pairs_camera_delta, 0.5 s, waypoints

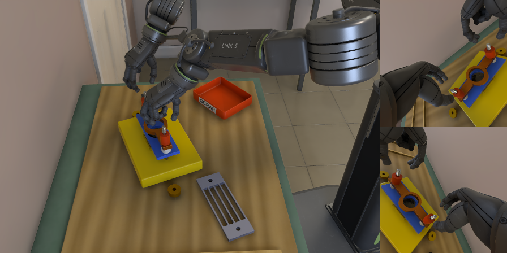R -120 -111 1002, 3 75 66, -81 41 -42, 36, tips 12 15 105, 20 63 105, 6 64 105, -8 34 55, -18 33 50. L -63 -20 896, 3 75 66, 99 -11 8, 36, tips 13 -15 104, 20 -63 105, 5 -63 105, -9 -34 56, -17 -33 50. Base. Camera 757, -3 -75 -66

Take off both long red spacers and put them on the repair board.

R: position x=+3 y=+40 z=+35 rotation rx=+0.1 ry=+0.0 rz=+0.0 grip=-9 thumb thumb_x=+0 thumb_y=+5 thumb_z=+0 index index_x=+0 index_y=-5 index_z=+0 middle middle_x=+0 middle_y=-5 middle_z=+0 little little_x=+0 little_y=+0 little_z=+0 | L: position x=+2 y=+40 z=+35 rotation rx=+0.1 ry=+0.0 rz=+0.0 grip=-9 thumb thumb_x=+0 thumb_y=-5 thumb_z=+0 index index_x=+0 index_y=+5 index_z=+0 middle middle_x=+0 middle_y=+5 middle_z=+0 ring ring_x=+0 ring_y=+0 ring_z=+0 little little_x=-1 little_y=+0 little_z=+0 | base forward=+0 left=+0 turn_left=+0.0
